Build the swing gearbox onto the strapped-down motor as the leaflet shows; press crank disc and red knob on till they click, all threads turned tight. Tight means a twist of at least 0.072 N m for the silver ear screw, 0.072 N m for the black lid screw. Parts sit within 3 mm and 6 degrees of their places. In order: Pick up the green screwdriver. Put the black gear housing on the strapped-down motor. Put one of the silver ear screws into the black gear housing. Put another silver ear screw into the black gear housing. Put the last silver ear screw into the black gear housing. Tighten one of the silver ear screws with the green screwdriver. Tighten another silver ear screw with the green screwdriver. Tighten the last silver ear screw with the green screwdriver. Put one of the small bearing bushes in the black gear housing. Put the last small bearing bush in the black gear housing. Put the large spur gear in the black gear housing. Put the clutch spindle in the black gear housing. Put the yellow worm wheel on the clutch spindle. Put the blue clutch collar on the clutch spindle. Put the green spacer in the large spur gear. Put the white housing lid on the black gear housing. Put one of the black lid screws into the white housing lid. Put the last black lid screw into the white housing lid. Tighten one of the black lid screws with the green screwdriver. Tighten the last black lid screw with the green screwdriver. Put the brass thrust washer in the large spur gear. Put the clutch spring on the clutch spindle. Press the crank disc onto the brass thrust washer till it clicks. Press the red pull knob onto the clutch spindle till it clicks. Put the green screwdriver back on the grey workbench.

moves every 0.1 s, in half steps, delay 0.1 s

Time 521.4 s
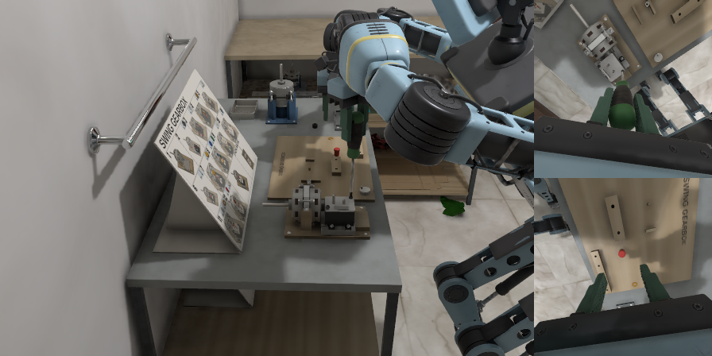C531 R545654578500600500400500509053e589610640 L543628502500600500588501548031e556588427

L502506499502618499500
L502506499500618497500
L500506500500618497500e492524503
L499506498500618497500
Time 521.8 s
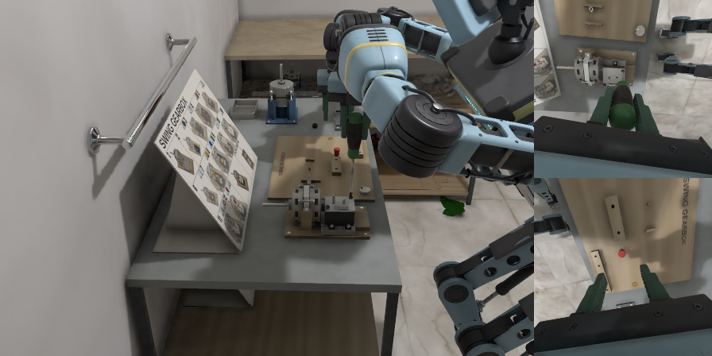C531 R545654578500600500400499509053e589610640 L544628502499600500594501465031e554593428

L500506497500618497500
L500508497500618500500e494524502
L500508497499618498500e495518503
L499508498499618498500
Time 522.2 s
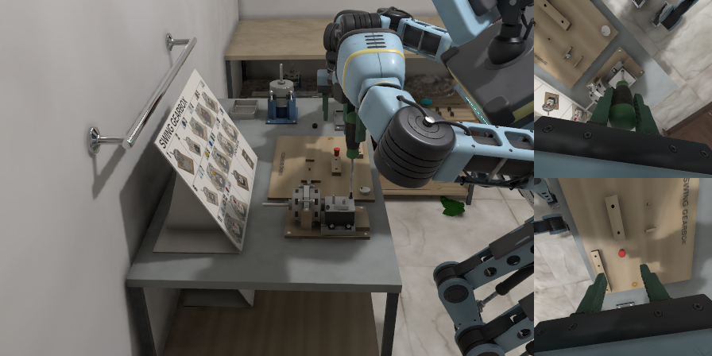C531 R545654578500600500400500509053e589610640 L544628502499600500534501406031e553597428

L499502498499588498500
L499494498499540498500e496514508
L499492498500480500500
L500494500500426500500
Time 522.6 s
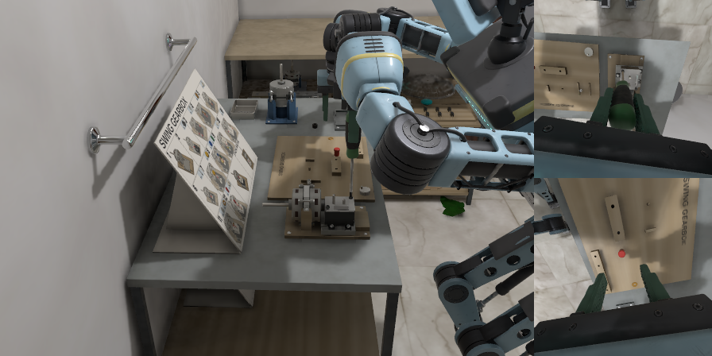C531 R545654578500600500400500509053e589610640 L544628502500600500474500404031e552601429

L501496502500394500500
L501498502498384501500e505480497
L501500502498386501500
L501500502500386500500e507476495
